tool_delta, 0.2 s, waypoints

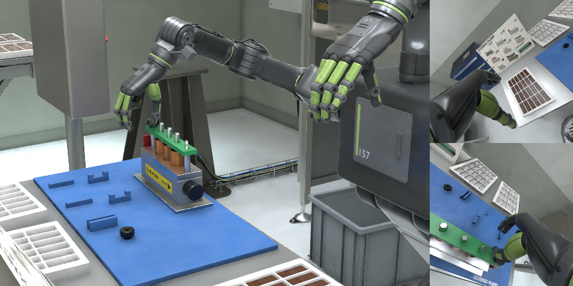R -175 461 1518, 0 100 1, -88 1 -47, 42, tips 17 21 124, 24 78 125, 6 79 125, -10 40 66, -21 40 59. L 196 282 1004, 0 100 0, 87 0 49, 96, tips 15 12 123, 21 -106 124, 4 -106 125, -13 -107 122, -28 -104 102. Base. Camera 625, 0 32 95, 100 1 0

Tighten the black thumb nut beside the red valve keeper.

R498505500500500500499t497500500i500500500m501500500r500500500l500500500 L500500500 B500500500
